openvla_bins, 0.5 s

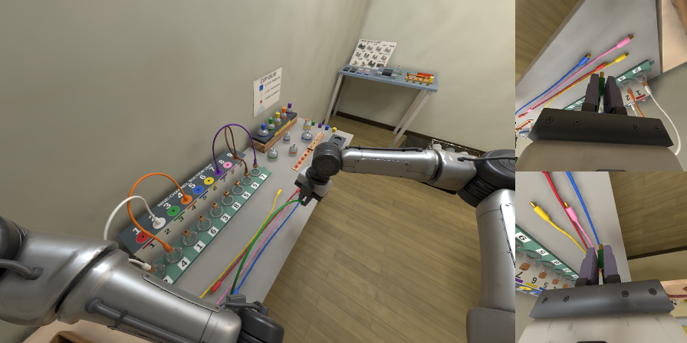R 161 93 584, -15 73 66, 71 55 -44, 12. L -65 317 372, -33 46 82, -94 -11 -32, 12. Base. Camera 613, 0 -69 -73

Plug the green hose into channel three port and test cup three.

82 120 122 99 115 153 0 118 86 151 171 94 85 1 128 128 128
